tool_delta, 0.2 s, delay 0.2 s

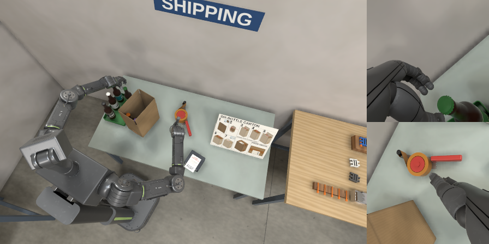R -103 1310 576, -74 35 58, 52 84 15, 25, tips 46 87 63, 22 120 81, 4 129 86, -15 122 82, -34 103 72. L -450 1358 899, 0 100 0, -29 0 -96, 37, tips 13 -15 105, 20 -64 105, 6 -65 106, -9 -34 55, -18 -32 50. Base. Camera 2370, 0 91 40, 100 0 0

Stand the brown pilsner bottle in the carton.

R500500500t500500500i500500501m500499501r500500500 L501499507501500500506t500504500i500496500m500497500r500500500l500500500 B500500500
